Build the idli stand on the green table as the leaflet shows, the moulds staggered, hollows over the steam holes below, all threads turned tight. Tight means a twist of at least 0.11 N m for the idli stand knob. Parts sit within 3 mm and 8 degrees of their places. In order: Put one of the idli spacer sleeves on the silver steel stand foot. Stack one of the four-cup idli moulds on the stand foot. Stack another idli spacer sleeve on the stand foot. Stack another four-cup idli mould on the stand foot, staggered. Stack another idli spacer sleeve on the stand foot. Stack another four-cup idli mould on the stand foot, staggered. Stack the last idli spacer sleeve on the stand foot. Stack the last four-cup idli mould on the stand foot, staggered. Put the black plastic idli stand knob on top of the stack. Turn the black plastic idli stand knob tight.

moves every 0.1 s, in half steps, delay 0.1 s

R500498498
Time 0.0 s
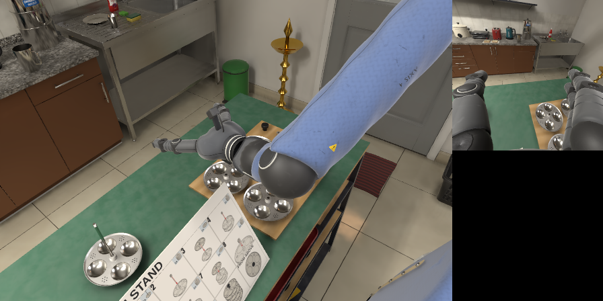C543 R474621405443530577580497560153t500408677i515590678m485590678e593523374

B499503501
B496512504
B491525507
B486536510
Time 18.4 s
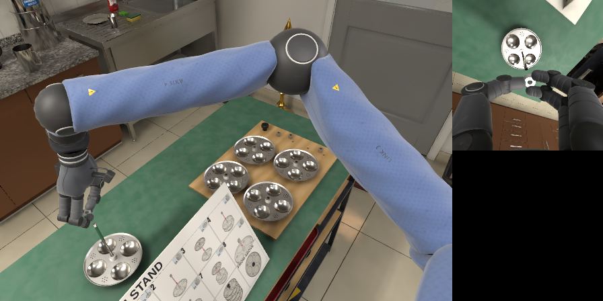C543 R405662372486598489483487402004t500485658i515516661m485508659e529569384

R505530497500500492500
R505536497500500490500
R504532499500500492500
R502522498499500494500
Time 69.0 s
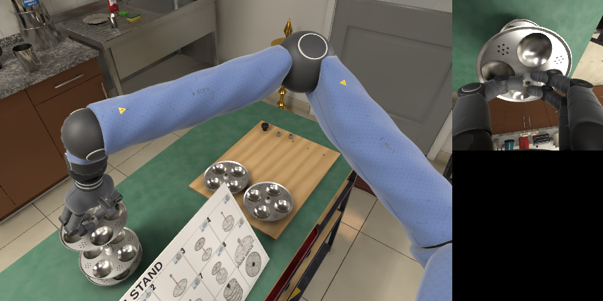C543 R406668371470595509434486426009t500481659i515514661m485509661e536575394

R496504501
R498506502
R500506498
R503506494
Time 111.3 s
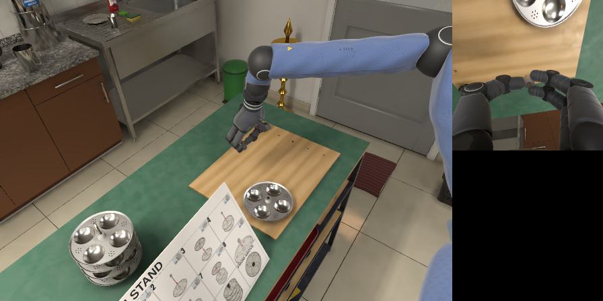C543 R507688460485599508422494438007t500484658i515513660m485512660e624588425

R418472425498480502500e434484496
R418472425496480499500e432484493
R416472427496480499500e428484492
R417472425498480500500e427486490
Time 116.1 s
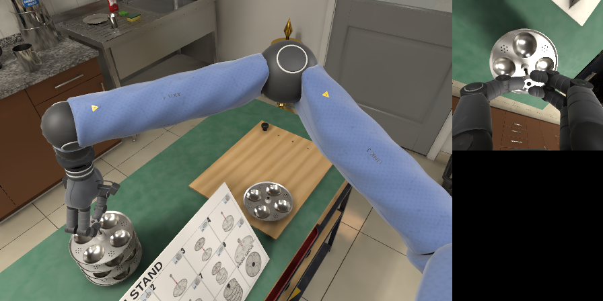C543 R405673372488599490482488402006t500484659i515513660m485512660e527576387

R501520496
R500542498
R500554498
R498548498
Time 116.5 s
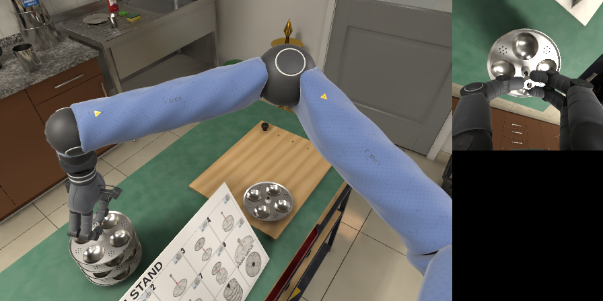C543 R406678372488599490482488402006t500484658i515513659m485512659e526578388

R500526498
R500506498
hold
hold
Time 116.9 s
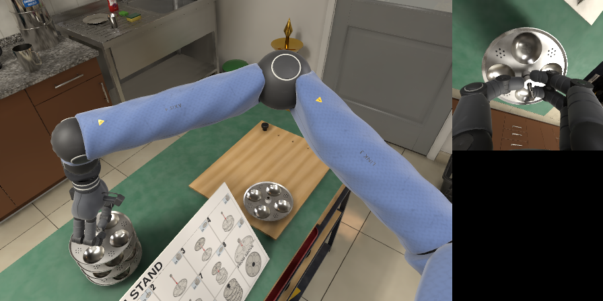C543 R406684372488599490482488402006t500484658i515513659m485512659e526582390

Rt500504498i500495497m500497499
Rt500499500i500499500m500499500
Rt500498500i500502500m500501500
Rt500497500i500503500m500503500
Rt500497500i500504500m500504500
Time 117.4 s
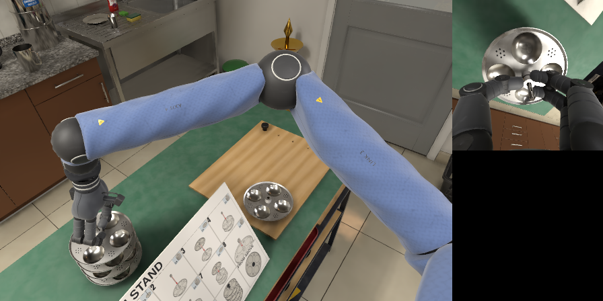C543 R405684372488599490482488402008t500482659i515513660m485512660e526582390

Rt500492501i500509500m500510500
Rt500493500i500509500m500510500
hold
hold
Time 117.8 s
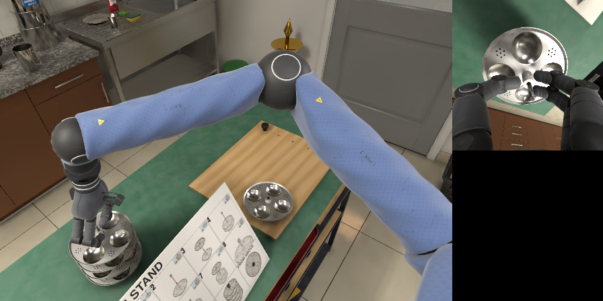C543 R405684372488599490482488402023t500475659i515521659m485521660e526582390

hold
hold
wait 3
R503466496e501480486
R507436497
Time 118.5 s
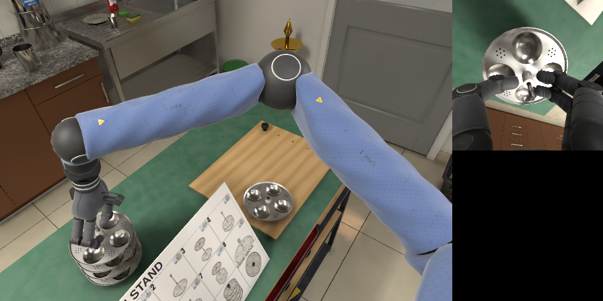C543 R406683372488599490482488402029t500473659i515524660m485524660e526582390

R517418507502502502500
R528428526503506505500
R541458555507512507500
R553492575508518512500
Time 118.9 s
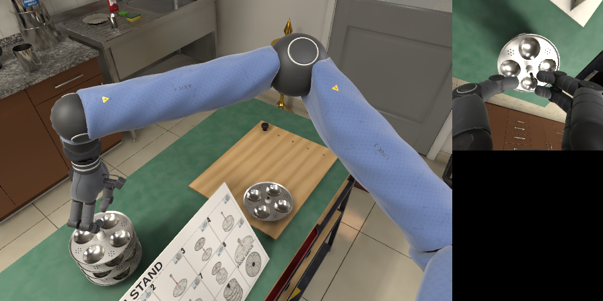C543 R410668376485599492480489403029t500473659i515524660m485524660e532574390

R561510587510520514500e590508570
R564512590511520516500e595508567
R567514586512520514500e594512561
R567516584512522514500e595520559
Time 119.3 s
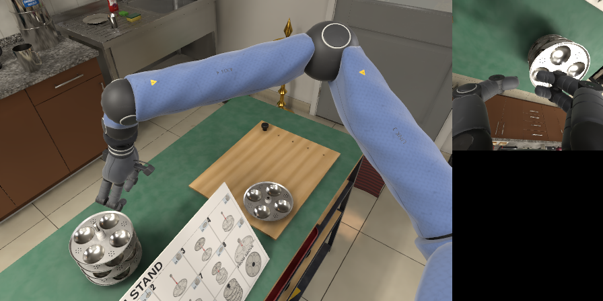C543 R422671395475597502467493406029t500473659i515524660m485524660e550574403

R570516581511522516500e597522555
R575518575511522516500e600522552
R583522569513522517500e601522546
R586524563513524517500e602524542
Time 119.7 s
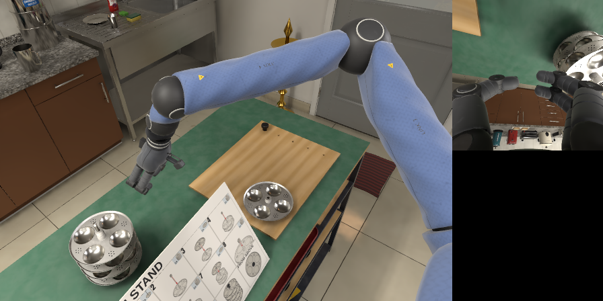C543 R437675412465593514453496412029t500473659i515524660m485524660e571577414

R592528554512524514500e601526537
R595528547508524512500e596526530
R597530537501524504500e585524524
R600530529493522497500e574522518
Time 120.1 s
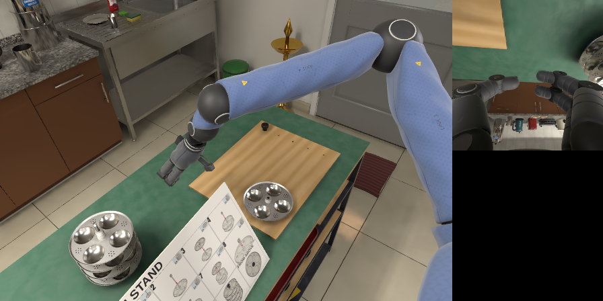C543 R457681425460587527438496421029t500473659i515524660m485524660e592581422

R602532519489522492500e567518513
R604532512490522490500e565516510
R604532501491520492500e566518508
R605532494491520492500e566520508
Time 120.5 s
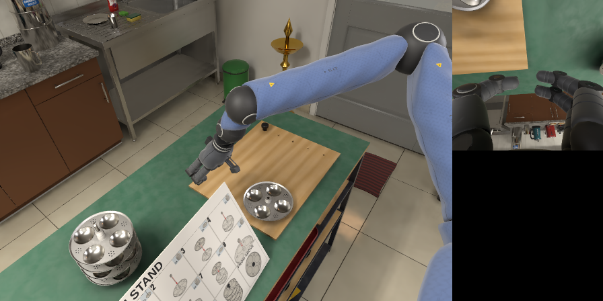C543 R479688429468591527426494433029t500473659i515524660m485524660e608585424

R605534485491520492500e564520506
R603534483492518490500e564518504
R602534479491518492500e565520502
R602534479491518492500e567522501
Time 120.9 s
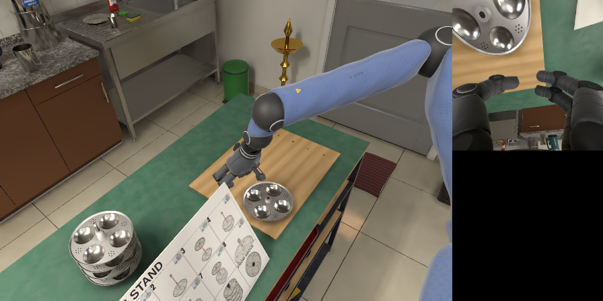C543 R501696426475594525418493443029t500473659i515524660m485524660e623588426

R601536481491518492500e569526501
R597540482491514492500e567530499
R578540486495508495500
R554536492
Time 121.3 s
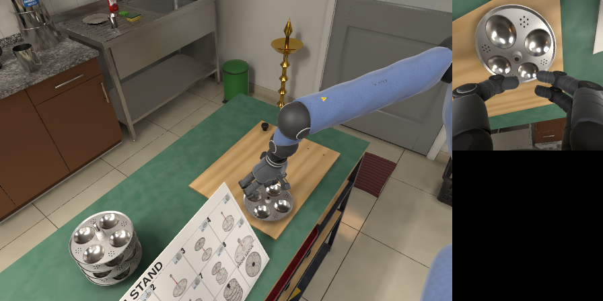C543 R522705422481596522412494453029t500473659i515524660m485524660e637593425

R527522495
R511508496
R501500496
hold
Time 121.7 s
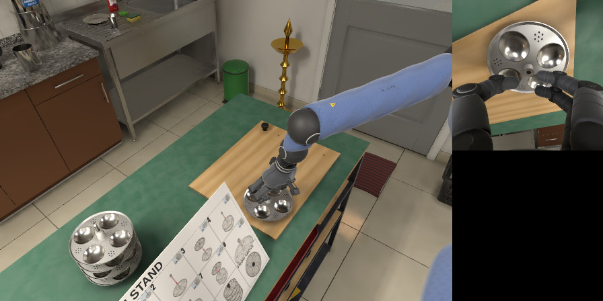C543 R528709422482596522411494454029t500473659i515524660m485524660e644597425

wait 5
R498496498
hold
hold
hold
R499512494500502500500
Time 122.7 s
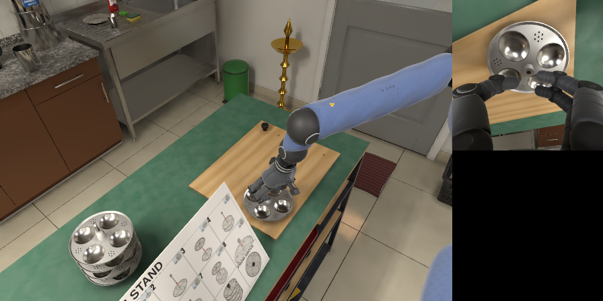C543 R528709422482596522411494454029t500473659i515524660m485524660e643597425

R498528491
R500536492
R499530494
R499516496
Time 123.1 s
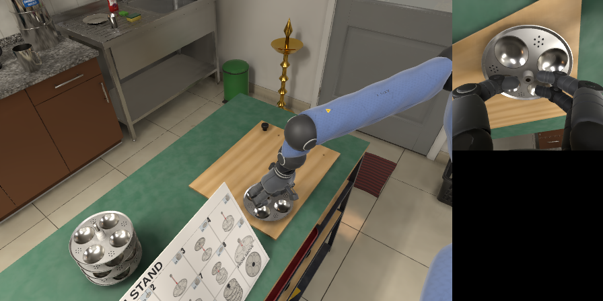C543 R528715421483596522411494455029t500473659i515524660m485524660e642600427

hold
hold
R500496498i500500501
hold
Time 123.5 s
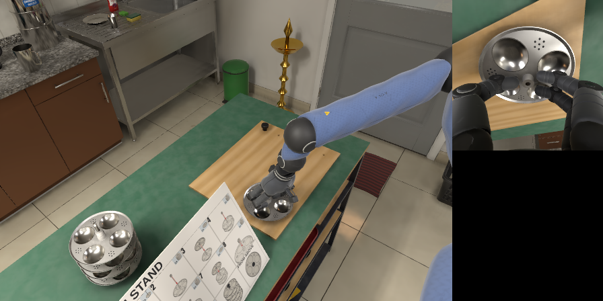C543 R528717421483596522411494455029t500473659i515524659m485524660e641601428

hold
Rt500505500i500496500m500496500
Ri500495500m500495500
Rt500505500i500495500
Rt500503500i500495500m500495500
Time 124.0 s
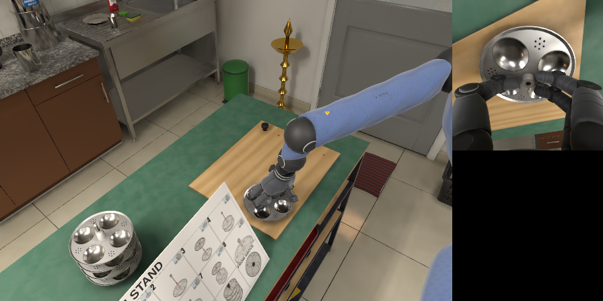C543 R528717421482596522411494455023t500477659i515522660m485522660e641601427

Rt500503500i500495500m500495500
Rt500503500i500495500m500495500
Rt500503500i500495500m500495500
Rt500499500i500495500m500495500
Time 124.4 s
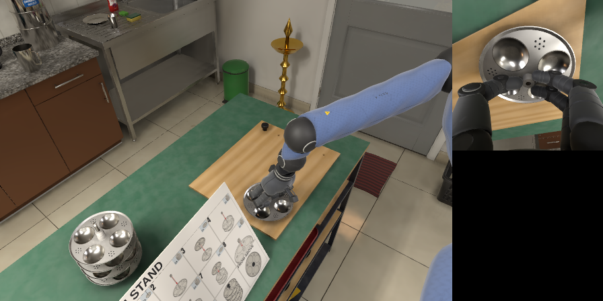C543 R528717421483596522411494455014t500480659i515516660m485516660e641601427

Rt500502498i500498499m500499499
Rt500508495i500494496m500496497
Rt500514492i500491494m500492495
Rt500514492i500489494m500491495
Rt500515492i500487493m500491496
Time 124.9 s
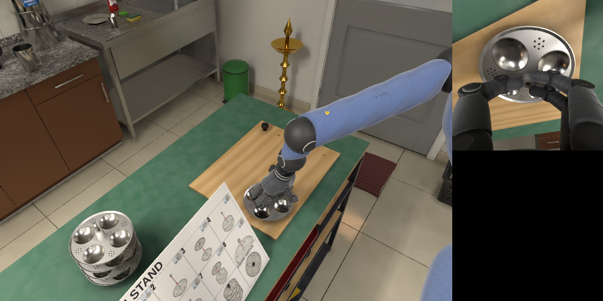C543 R528717421482596522411494455010t500482658i515515660m485513658e642601427

Ri500486493
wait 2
R499478496e503486494
R497456495
R487428495
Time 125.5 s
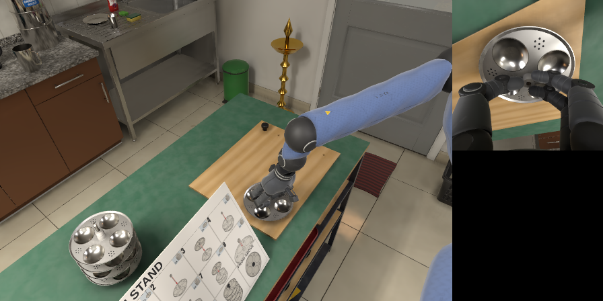C543 R528716421482596522411494455009t500483658i515515661m485513659e642600427

R472412495500496498500
R446416494500484498500e473460491
R420432491498470500500e458464494
R403446488498462500500i500485491m500490495e441472499
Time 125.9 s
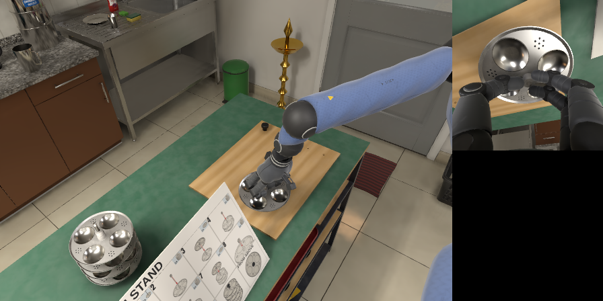C543 R522700420482596521413494450009t500483658i515515661m485513659e639592425

R394452488498462500500e433476501
R391456483498462502500e427480500
R392454481498462502500
R394454478498462502500
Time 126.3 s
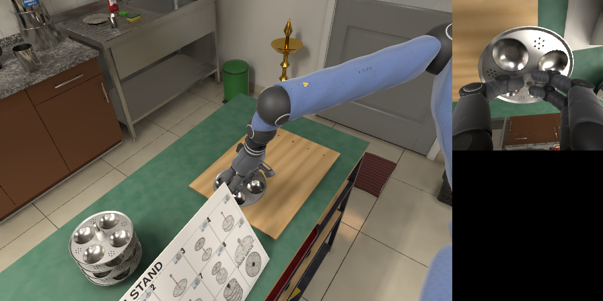C543 R500691418477596513430493429009t500483658i515515661m485513659e624585424

R397456476500464502500e423484496
R397456474500464502500e422482491
R398454470498462502500e421482487
R398456466498462502500e419484485
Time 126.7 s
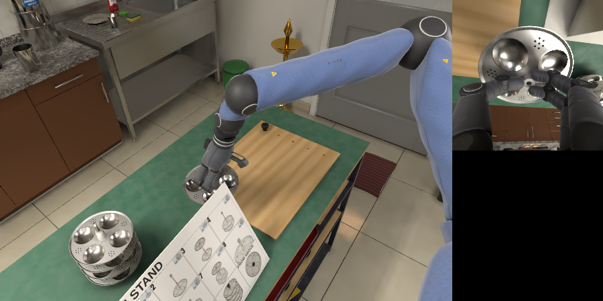C543 R478682413474597505452492413009t500483658i515515661m485513659e606580422

R399456463498464502500t500513492i500484490m500491496e418484482
R402456457500464502500e414484480
R405456453500462502500e415484476
R406456450498462502500e412484469
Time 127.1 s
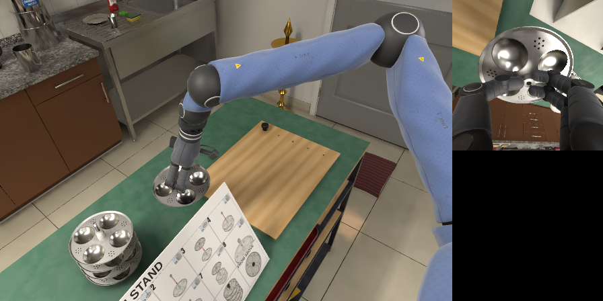C543 R457673406474596497477490403009t500483658i515515661m485513660e588576418

R406458448498464502500e409484464
R405462443498468502500e408486460
R404470437500474502500e406490458
R405482433500484502500e404498457
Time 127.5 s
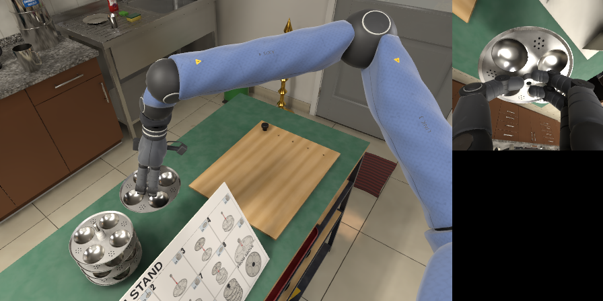C543 R437665395476596488504488401009t500483658i515515661m485513660e569571410

R406488429e404504457
R406494427e407508454
R410498428
R428508439
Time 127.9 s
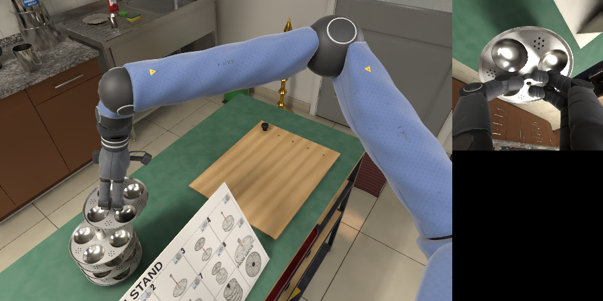C543 R417663381476596486511488401009t500483658i515515661m485513660e549570399

R447514455
R474512477
Ri500484489
hold
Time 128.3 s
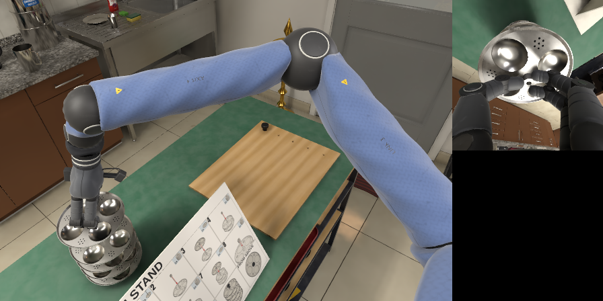C543 R405665372476596486511488401009t500483658i515515661m485513660e537573393

R501496496
hold
R499498496
hold
